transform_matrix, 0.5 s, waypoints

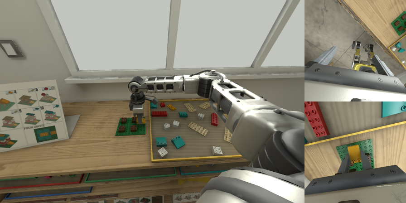R 491 -212 53, 0 0 -100, -87 49 0, 31. L 338 221 397, 0 0 -100, 0 -100 0, 110. Base. Head -33 35. Camera 114 -48 458, 69 -45 -57, -54 -84 0
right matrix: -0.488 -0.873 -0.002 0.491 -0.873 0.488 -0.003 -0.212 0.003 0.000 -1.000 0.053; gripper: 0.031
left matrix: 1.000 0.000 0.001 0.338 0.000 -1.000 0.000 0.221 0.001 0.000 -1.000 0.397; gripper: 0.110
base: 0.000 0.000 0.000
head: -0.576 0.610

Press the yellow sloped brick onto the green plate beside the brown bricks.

right matrix: -0.489 -0.872 0.000 0.491 -0.872 0.489 -0.003 -0.213 0.003 -0.001 -1.000 0.047; gripper: 0.021
left matrix: 1.000 0.000 0.001 0.338 0.000 -1.000 0.000 0.220 0.001 0.000 -1.000 0.397
